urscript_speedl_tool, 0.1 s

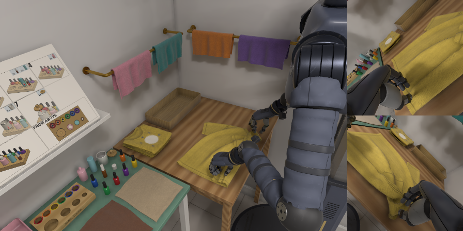R 362 800 952, -2 100 1, -93 -2 37, 14, tips 15 32 124, 21 61 125, 4 61 125, -13 62 122, -27 64 109. L 145 807 706, -1 100 1, 75 1 -66, 14, tips 15 -32 125, 21 -62 126, 4 -62 125, -12 -62 122, -27 -64 109. Base. Camera 858, -5 58 82, 100 8 0

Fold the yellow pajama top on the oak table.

speedl(in_tool([0.006, -0.002, 0.064, 0.00, 0.00, 0.00]), a=5) # right
rq_move(218) # right
set_thumb([0.000, 0.000, 0.000]) # right
set_index([0.000, 0.000, 0.000]) # right
set_middle([0.000, 0.000, 0.000]) # right
set_ring([0.000, 0.000, 0.000]) # right
set_little([0.000, 0.000, 0.000]) # right
speedl(in_tool([0.001, 0.004, 0.052, 0.00, 0.00, 0.00]), a=5) # left
rq_move(217) # left
set_thumb([0.000, 0.000, 0.000]) # left
set_index([0.000, 0.000, 0.000]) # left
set_middle([0.000, 0.000, 0.000]) # left
set_ring([0.000, 0.000, 0.000]) # left
set_little([0.000, 0.000, 0.000]) # left
set_base([0.000, 0.000, 0.00])
